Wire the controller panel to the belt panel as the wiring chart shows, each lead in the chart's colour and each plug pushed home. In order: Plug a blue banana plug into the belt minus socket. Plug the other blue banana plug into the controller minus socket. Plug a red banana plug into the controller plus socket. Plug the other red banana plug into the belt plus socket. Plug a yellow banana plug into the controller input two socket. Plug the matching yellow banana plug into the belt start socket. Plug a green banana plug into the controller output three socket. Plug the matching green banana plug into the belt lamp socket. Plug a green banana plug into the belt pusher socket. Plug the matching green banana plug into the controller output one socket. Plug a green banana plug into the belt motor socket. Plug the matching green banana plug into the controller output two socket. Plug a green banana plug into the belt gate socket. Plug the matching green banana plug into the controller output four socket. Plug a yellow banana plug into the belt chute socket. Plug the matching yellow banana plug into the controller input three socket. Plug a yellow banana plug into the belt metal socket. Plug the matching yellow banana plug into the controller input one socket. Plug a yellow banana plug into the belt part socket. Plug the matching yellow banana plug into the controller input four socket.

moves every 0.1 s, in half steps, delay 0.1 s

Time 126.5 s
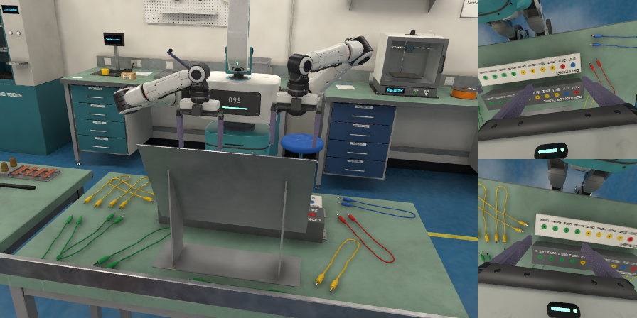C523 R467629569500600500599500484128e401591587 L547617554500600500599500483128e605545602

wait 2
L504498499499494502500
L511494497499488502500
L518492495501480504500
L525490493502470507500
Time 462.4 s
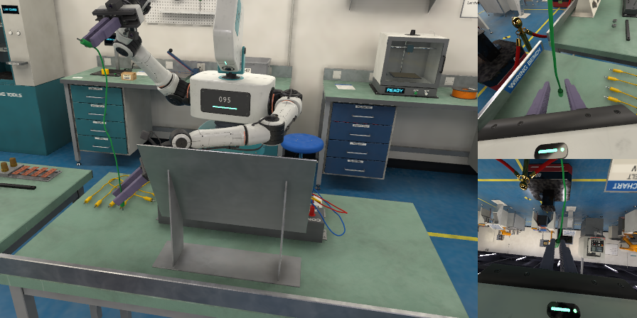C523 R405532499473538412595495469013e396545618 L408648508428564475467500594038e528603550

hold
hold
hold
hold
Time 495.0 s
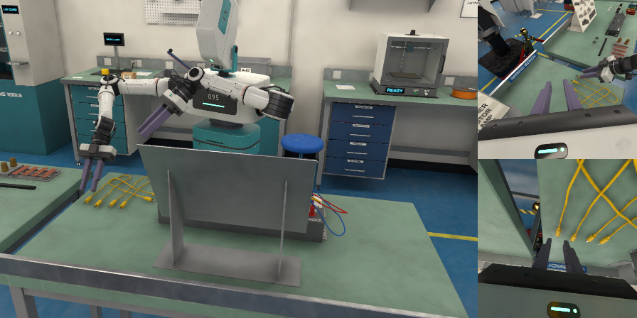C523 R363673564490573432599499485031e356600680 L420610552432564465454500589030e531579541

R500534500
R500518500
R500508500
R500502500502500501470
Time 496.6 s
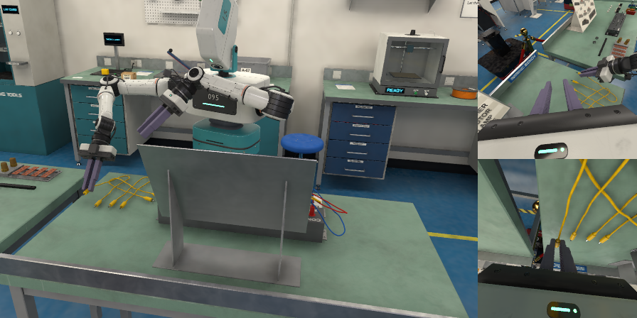C523 R364666562489571431599500485012e356599680 L420610552432564465454500589030e531579541

R522394452484502504500e499474477 Le500500500
R523394449484502504500 L500500500500500500540
R527392443484502506500 L499500502500500500540
R528392441484502506500 L499500502500500500540
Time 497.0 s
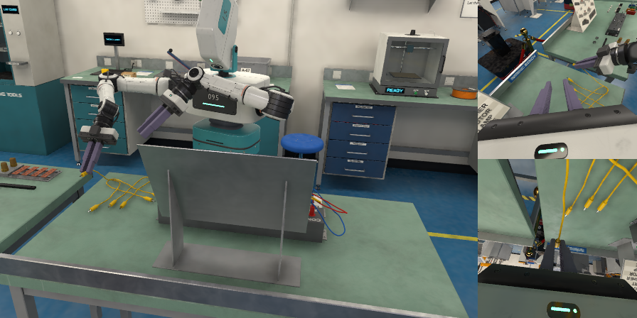C523 R369646553487564424599501483012e356595675 L420610552432564464454500589030e531579541

R528390439482502505500 L500498500500500500540
R528390439482502505500 L502498501500500500540
R528392441482504505500e509464446 L502500501500500500538
R528390441482504503500 L500500500
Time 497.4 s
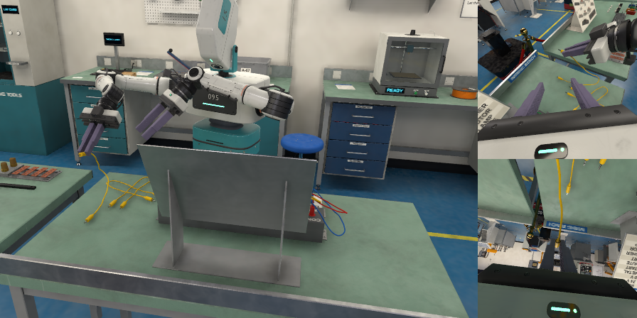C523 R375622540483553417598503482012e357590665 L420610552432564464454500589070e531579541

R528390441484502506500
R527392443484502506500
R522392452484502504500
R516394465489502503500
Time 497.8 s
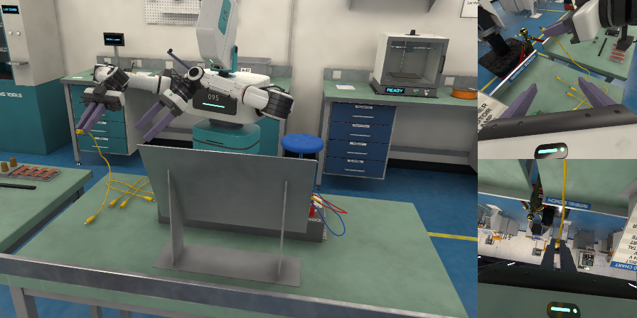C523 R382595526479541411598503479012e362579650 L420610552432564464454500589108e530579541

R509396482493500502500
R506400495e519452491
R502408501
R499422502
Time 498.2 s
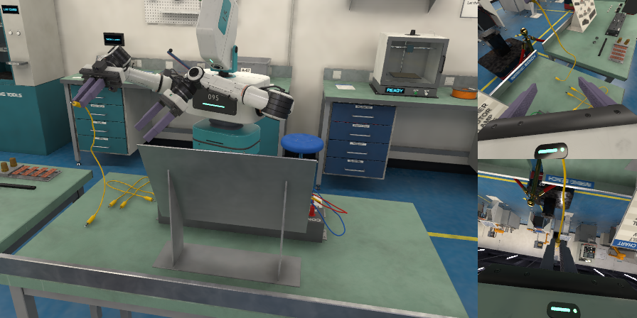C523 R384575522479537410598504478012e365572647 L420610552432564464453500589108e530579541

R499444502
R500460500
R500466500
R500470500
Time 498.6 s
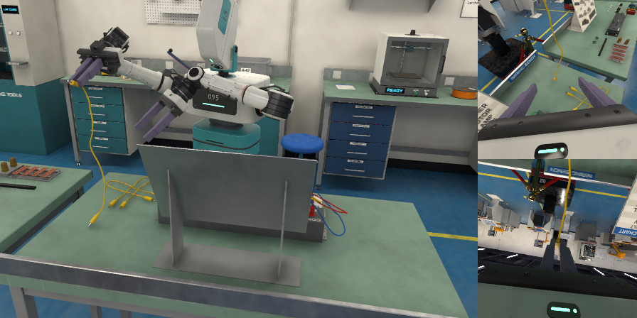C523 R384562522479537410598504478012e368566645 L420610552432564464454500589108e531579541

R498472499
R500470500
R499464502
R499456502
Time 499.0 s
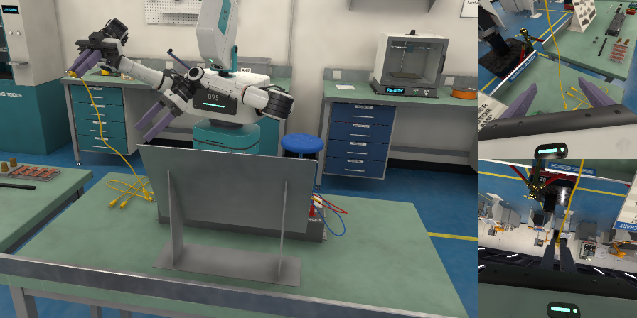C523 R383555522479537410598504478012e370564644 L420610552432564464454500589108e531579541

R500444500
R500432500
R501428502
R501432502
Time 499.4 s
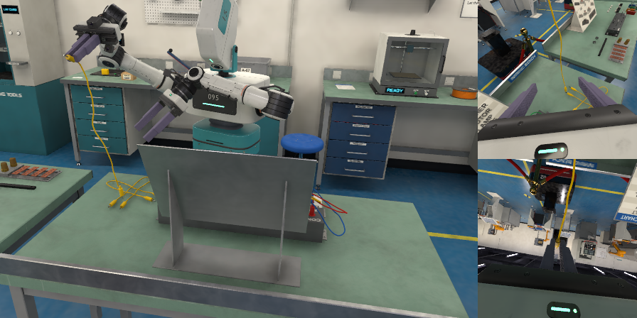C523 R383543522479537410598503479012e374559642 L420610552432564464453500589108e531579541

R499450502
R500470500
R500484500
R498492499
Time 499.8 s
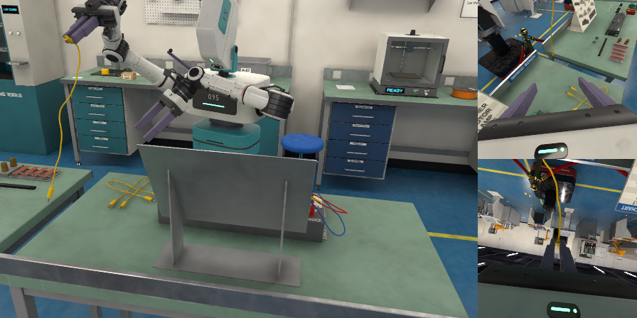C523 R384532523479537410598503479012e379554639 L420610552432564464453500589108e531579541

hold
hold
hold
hold
